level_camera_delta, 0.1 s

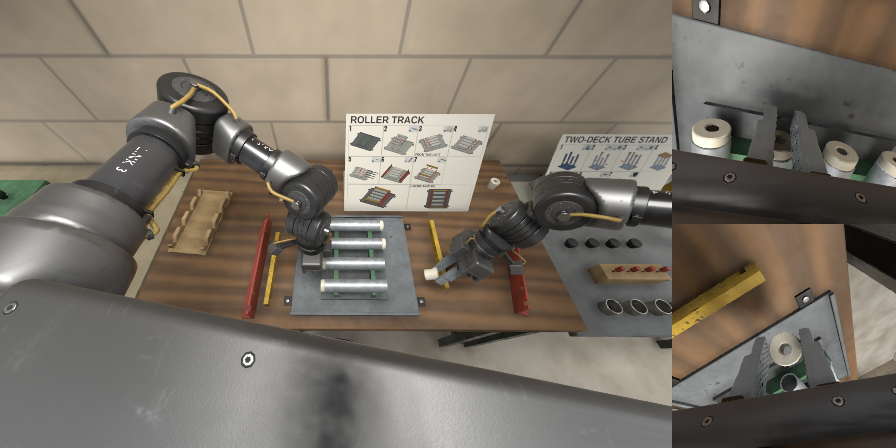R 266 578 221, -44 89 -15, -20 -26 -95, 31. L -56 612 262, 0 100 0, 1 0 100, 16. Base. Head 10 57. Camera 661, 0 84 54, 100 0 0

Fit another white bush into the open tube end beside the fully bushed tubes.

R478503512509495516469 L500500500 B500500500
